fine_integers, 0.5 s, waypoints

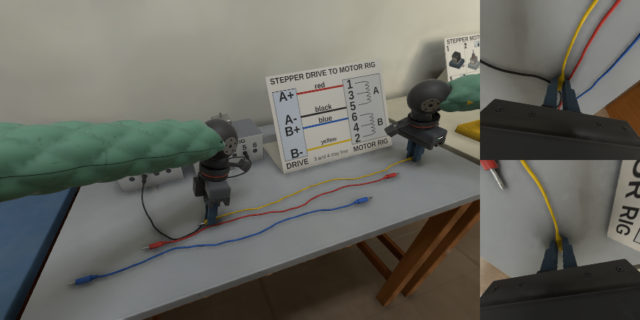R 775 -320 15, 3 -26 -97, 99 12 0, 11. L 682 338 17, -16 23 -96, -97 -21 11, 11. Camera 314 297 444, 81 -10 -58, -18 -98 -7
77508,-31957,1529,19529,21952,-2580,1057,68223,33818,1699,-23505,19179,4100,1075

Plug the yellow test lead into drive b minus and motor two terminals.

77158,-28536,5590,19111,22234,-2424,0,68698,34220,4811,-22637,19972,3964,0
